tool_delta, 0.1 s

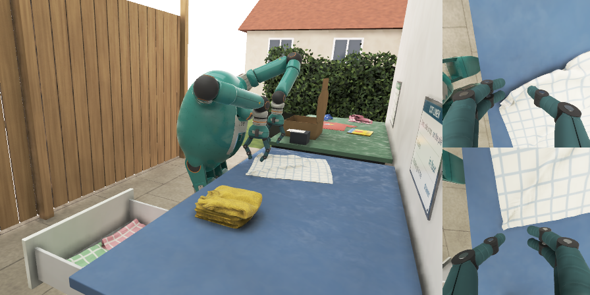R 173 380 1283, -2 100 1, 95 2 -32, 36, tips 0 -27 146, 12 26 147, -12 26 147. L 305 379 1617, -3 100 2, 86 4 -51, 36, tips 0 27 146, 12 -26 146, -12 -26 147. Base. Camera 1290, 1 26 97, 100 -4 0

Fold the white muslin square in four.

R499520499498500498501t500500500i500500500m500499500 L534516499499501490501t500501500i500500501m500499500
